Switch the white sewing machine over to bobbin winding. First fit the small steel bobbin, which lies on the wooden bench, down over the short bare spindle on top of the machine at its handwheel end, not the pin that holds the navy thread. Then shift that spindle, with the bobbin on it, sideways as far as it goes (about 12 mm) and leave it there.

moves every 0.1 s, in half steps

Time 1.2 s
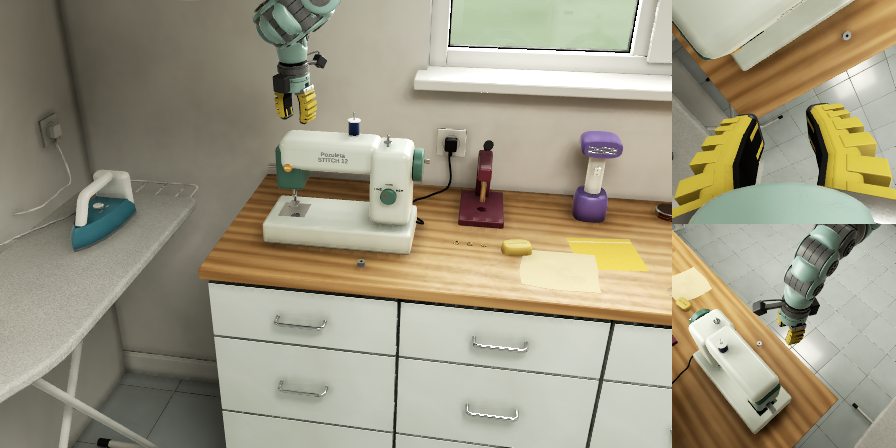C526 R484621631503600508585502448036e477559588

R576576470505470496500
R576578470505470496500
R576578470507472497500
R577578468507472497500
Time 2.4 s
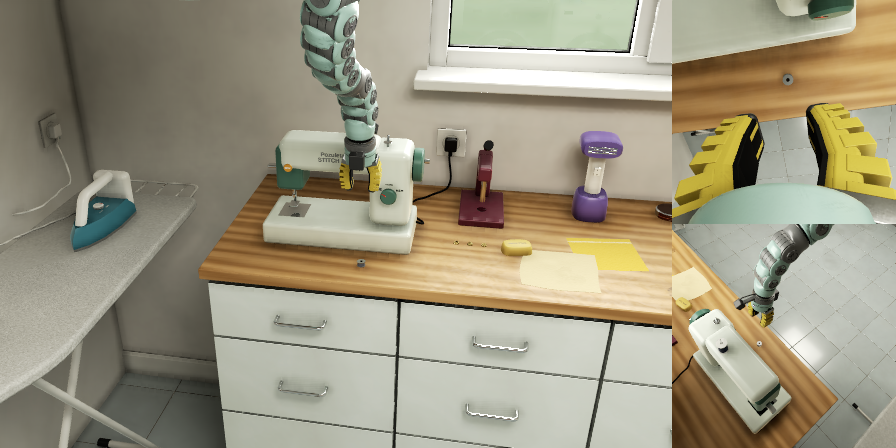C526 R519656617503599515598500481036e505579579

hold
hold
hold
R500508500e500506500
R500518500e500518500
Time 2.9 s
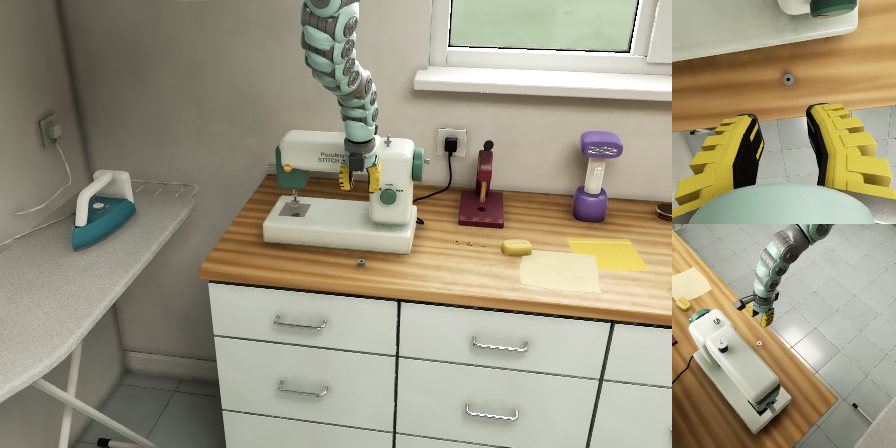C526 R519657617503599515598500482036e505579579

R500532500e498532499
R497542501e498542499
R498554499e503548502
R500556500e505548503
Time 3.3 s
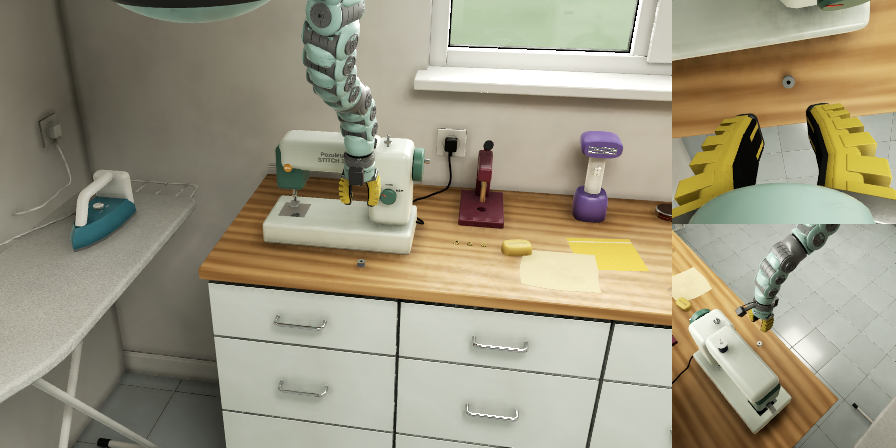C526 R519666617503599515598500482036e505587579

R502554501e503548502
R501546503e500548500
R500548500e500546500
R500544500e498544499
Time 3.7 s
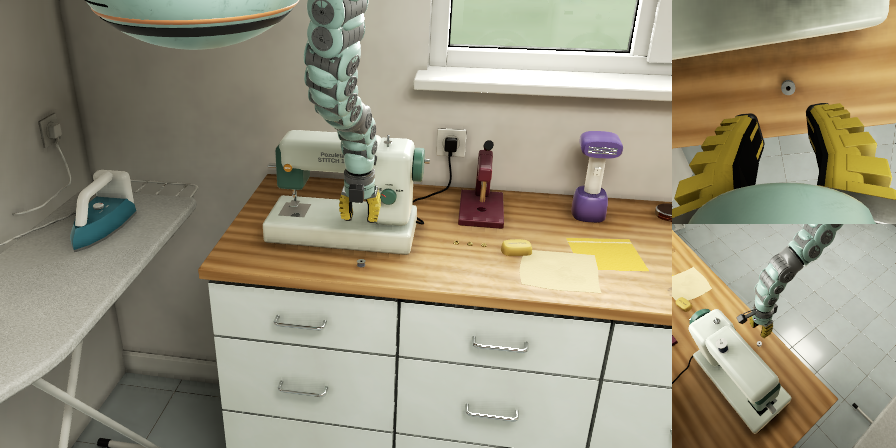C526 R519677617503599515598500482036e506597580

R500544500e498544499
R500544500e498544499
R500544500e498546499
R500546500e498546499
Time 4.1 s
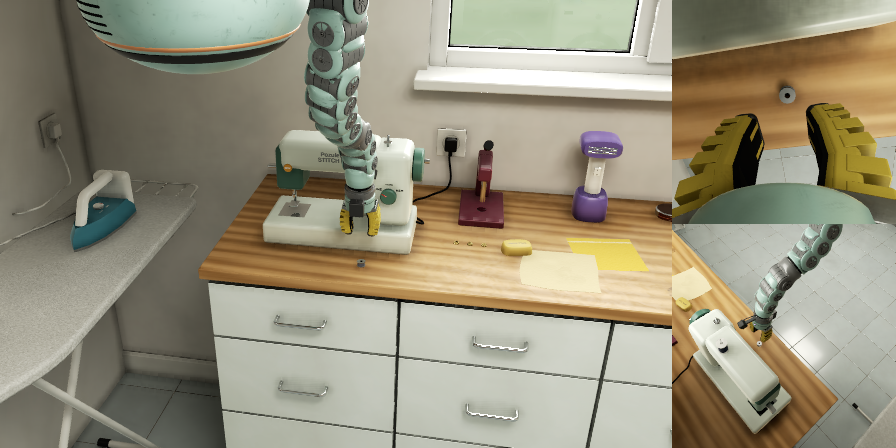C526 R519685617503599515598500482036e506606580

R498546499e498546499
R500544500e500546500
R502544501e500546500
R500544500e498546499
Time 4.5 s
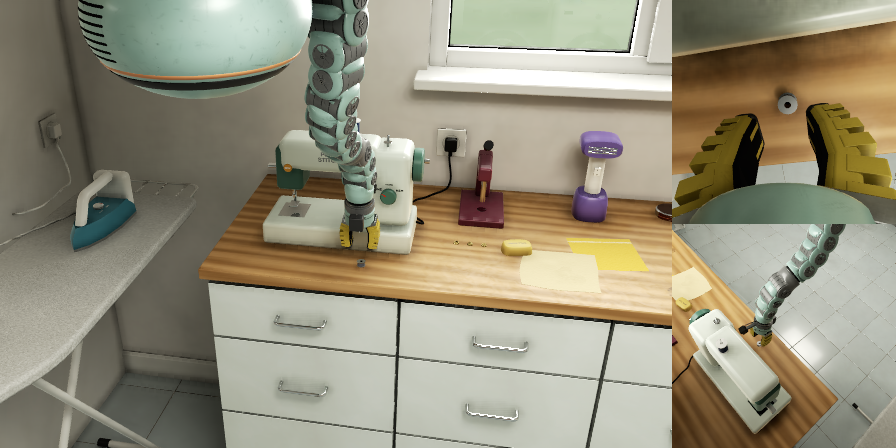C526 R519695617503599515598500482036e506615580

R500538500e496544495
R500526500e493536493
R500514500e496520495
hold
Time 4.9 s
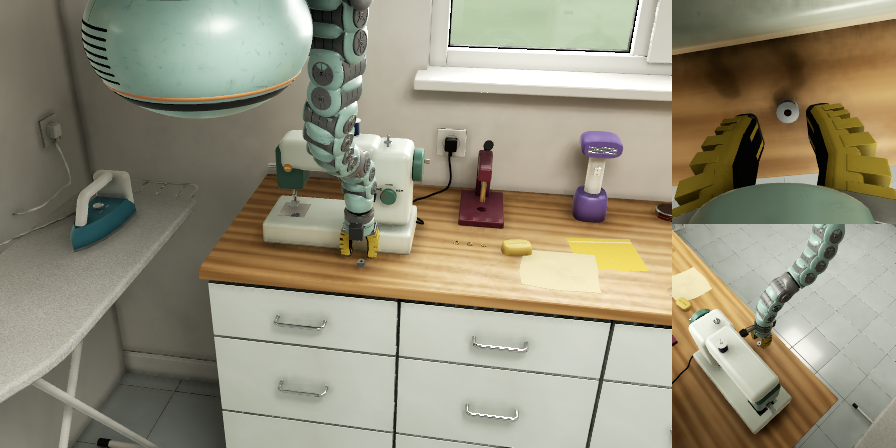C526 R518699617503599515598500482036e505622579

hold
hold
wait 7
R500502500
R500506500
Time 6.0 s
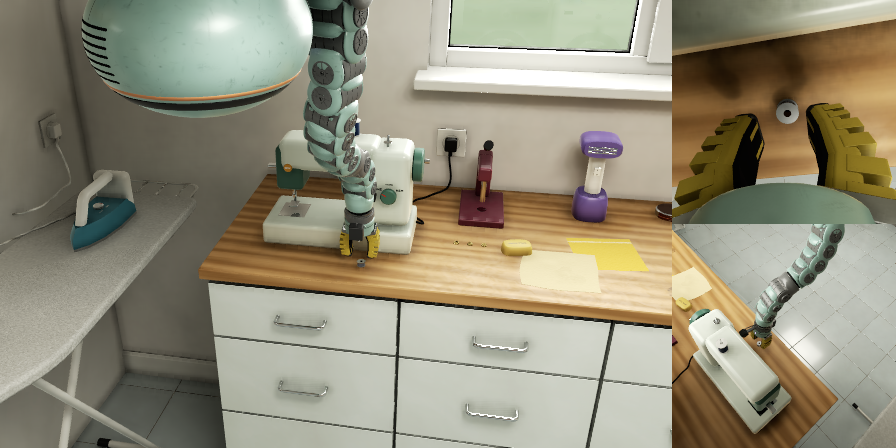C526 R519699617503599515598500482036e505622579

R502508501
R502510501
R501510503
R501510503
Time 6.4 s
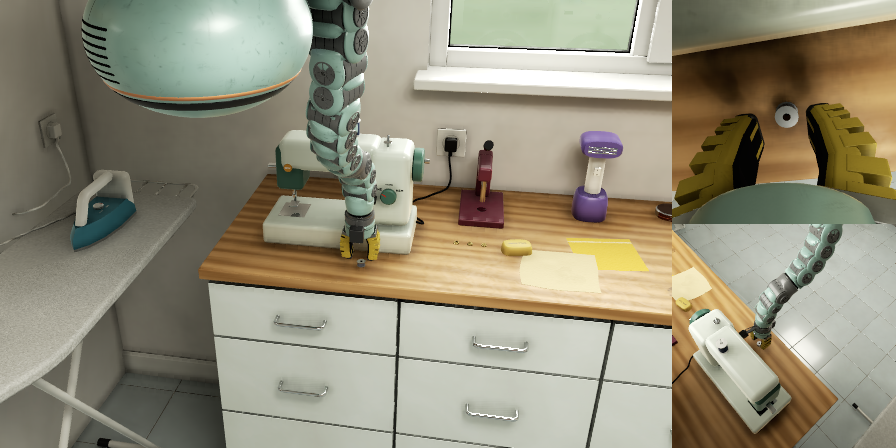C526 R519701617503599515598500482036e506623580

R501510503
R502510501
R502510501500500500491
R502510501
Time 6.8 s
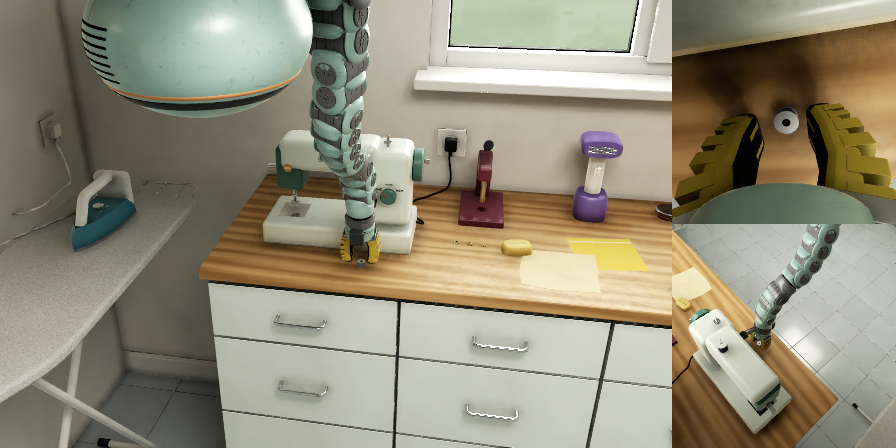C526 R519703618503599515598500482036e508623582

R499510502
R498510499
R500510500
R500510500
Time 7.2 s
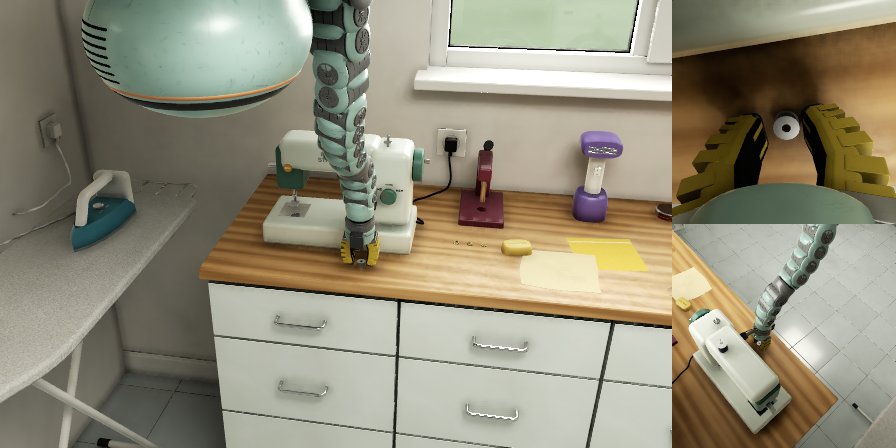C526 R519705618503599515598500482029e509623584

R500510500
R502508501
R500508500
R498508499
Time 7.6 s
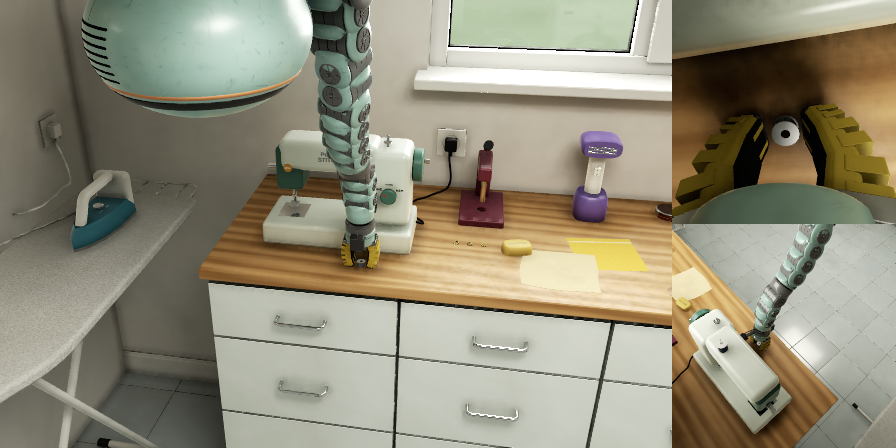C526 R519707618503599515598500482029e511622586

R500500500
R498500499
hold
hold
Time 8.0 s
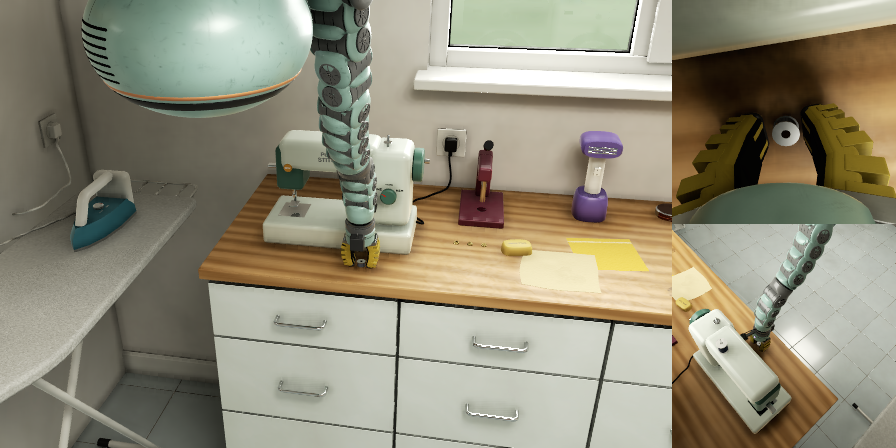C526 R519707618503599515598500482029e511622586

hold
hold
R499500497500500500481
hold
hold
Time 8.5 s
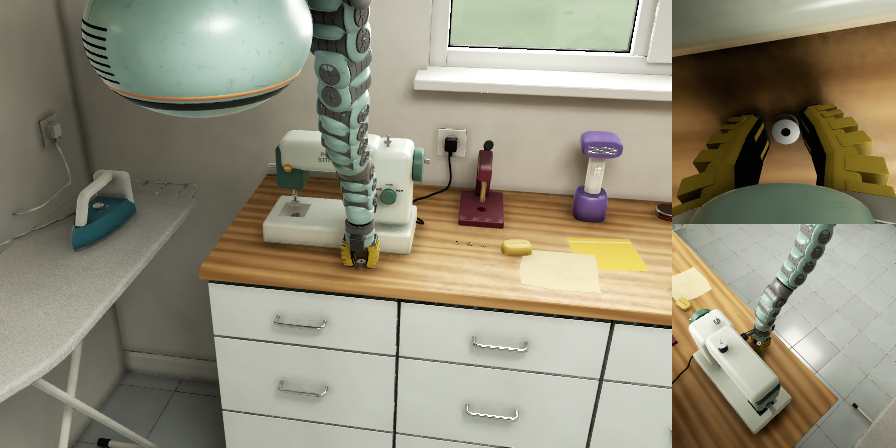C526 R519707618503599515598500482024e510623585

R500502500
hold
hold
R500502500
hold
R500502500500500500495
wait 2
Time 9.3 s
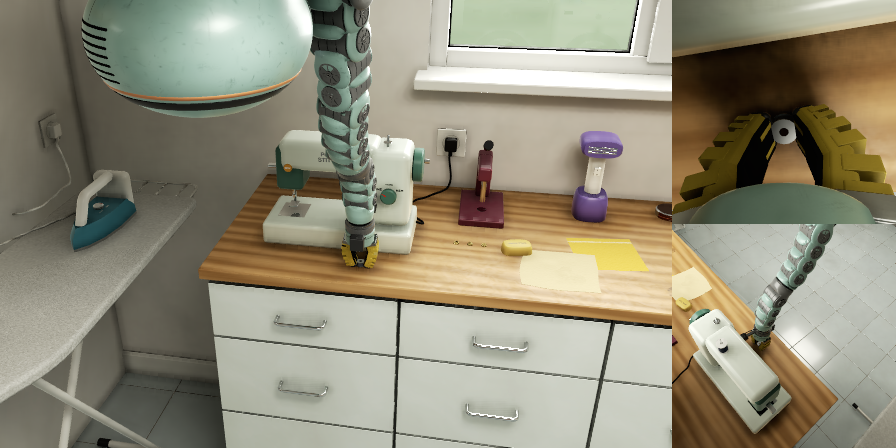C526 R519707618503599515598500482016e510623585

hold
R499498502
R499484502
R499468502
